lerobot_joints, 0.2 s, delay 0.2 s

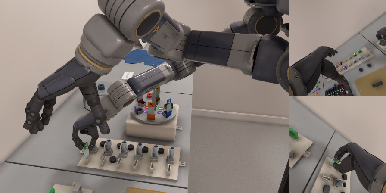R joints -3 57 -71 56 16 -66 68, 616 50 77, 6 0 -100, 100 -5 6, 14, tips 15 32 124, 24 61 125, 7 61 125, -10 40 66, -21 40 59. L joints -22 91 67 101 -58 -102 -69, 497 344 359, 0 0 -100, -100 0 0, 96, tips 15 12 123, 21 -106 124, 4 -106 125, -13 -107 122, -28 -104 102. Torso joints 697. Base. Camera 302 710 612, 16 -88 -44, -98 -18 1
{"right_j1.pos": -3.2, "right_j2.pos": 57.2, "right_j3.pos": -71.1, "right_j4.pos": 56.2, "right_j5.pos": 16.0, "right_j6.pos": -66.4, "right_j7.pos": 67.5, "right_grip.pos": 14, "right_thumb_x.pos": 15.0, "right_thumb_y.pos": 32.4, "right_thumb_z.pos": 123.8, "right_index_x.pos": 23.7, "right_index_y.pos": 61.2, "right_index_z.pos": 124.9, "right_middle_x.pos": 6.9, "right_middle_y.pos": 61.3, "right_middle_z.pos": 124.9, "right_ring_x.pos": -10.1, "right_ring_y.pos": 40.4, "right_ring_z.pos": 66.1, "right_little_x.pos": -21.2, "right_little_y.pos": 39.6, "right_little_z.pos": 59.2, "left_j1.pos": -21.8, "left_j2.pos": 90.8, "left_j3.pos": 66.7, "left_j4.pos": 100.7, "left_j5.pos": -58.0, "left_j6.pos": -102.2, "left_j7.pos": -68.6, "left_grip.pos": 100, "left_thumb_x.pos": 15.1, "left_thumb_y.pos": 12.0, "left_thumb_z.pos": 123.1, "left_index_x.pos": 21.1, "left_index_y.pos": -105.6, "left_index_z.pos": 124.2, "left_middle_x.pos": 4.0, "left_middle_y.pos": -106.2, "left_middle_z.pos": 125.3, "left_ring_x.pos": -12.5, "left_ring_y.pos": -106.9, "left_ring_z.pos": 121.5, "left_little_x.pos": -28.1, "left_little_y.pos": -104.4, "left_little_z.pos": 102.2, "t1.pos": 697.0, "forward.pos": 0.0, "left.pos": 0.0, "turn_left.pos": 0.0}

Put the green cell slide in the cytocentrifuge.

{"right_j1.pos": -2.9, "right_j2.pos": 57.0, "right_j3.pos": -71.2, "right_j4.pos": 56.8, "right_j5.pos": 15.9, "right_j6.pos": -66.6, "right_j7.pos": 67.5, "right_grip.pos": 15, "right_thumb_x.pos": 15.0, "right_thumb_y.pos": 32.6, "right_thumb_z.pos": 123.9, "right_index_x.pos": 23.7, "right_index_y.pos": 61.2, "right_index_z.pos": 124.9, "right_middle_x.pos": 6.8, "right_middle_y.pos": 61.3, "right_middle_z.pos": 124.9, "right_ring_x.pos": -10.2, "right_ring_y.pos": 40.2, "right_ring_z.pos": 65.4, "right_little_x.pos": -21.6, "right_little_y.pos": 39.6, "right_little_z.pos": 58.5, "left_j1.pos": -21.8, "left_j2.pos": 90.8, "left_j3.pos": 66.8, "left_j4.pos": 100.7, "left_j5.pos": -58.0, "left_j6.pos": -102.2, "left_j7.pos": -68.5, "left_grip.pos": 100, "left_thumb_x.pos": 15.1, "left_thumb_y.pos": 12.0, "left_thumb_z.pos": 123.1, "left_index_x.pos": 21.1, "left_index_y.pos": -105.6, "left_index_z.pos": 124.2, "left_middle_x.pos": 4.0, "left_middle_y.pos": -106.2, "left_middle_z.pos": 125.3, "left_ring_x.pos": -12.5, "left_ring_y.pos": -106.9, "left_ring_z.pos": 121.5, "left_little_x.pos": -28.1, "left_little_y.pos": -104.4, "left_little_z.pos": 102.2, "t1.pos": 697.0, "forward.pos": 0.1, "left.pos": 0.0, "turn_left.pos": 0.0}
